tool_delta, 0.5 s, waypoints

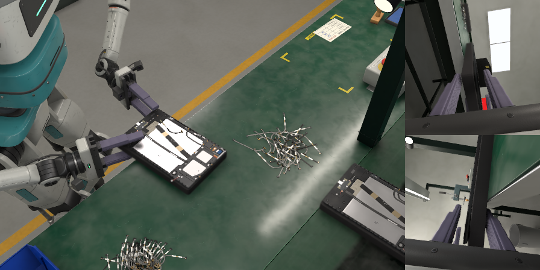R -181 1004 867, 92 -1 39, 1 100 0, 48. L -149 1006 983, 65 0 -76, 0 -100 0, 48. Camera 1783, -1 75 66, 100 1 0

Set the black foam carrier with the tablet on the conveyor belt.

R499500502500501500474 L500500502500500500477
